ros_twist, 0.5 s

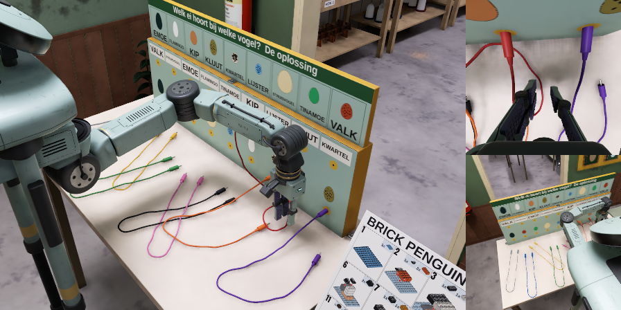R 652 -355 54, 4 -1 -100, -6 -100 1, 26. Base. Camera -58 -990 922, 52 63 -58, 77 -64 0

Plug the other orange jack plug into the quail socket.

twist: {linear: {x: -0.081, y: 0.056, z: -0.023}, angular: {x: 0.01, y: 0.01, z: -0.01}}
gripper: {position: 0.026}
cmd_vel: {linear: {x: 0.000, y: 0.000}, angular: {z: 0.000}}
